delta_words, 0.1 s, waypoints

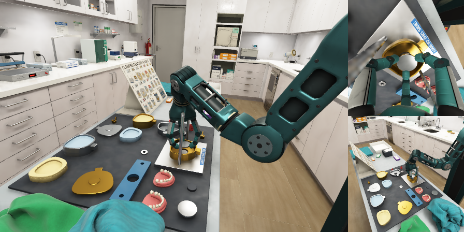R 50 346 597, 9 99 -9, 8 -10 -99, 40, tips 0 -27 152, 27 15 152, -23 14 152. Base. Camera 1287, 2 38 93, 100 -5 0

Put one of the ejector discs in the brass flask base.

R down 3 tipaway 1 close 14t500529486i458478470m540481473 B500500501
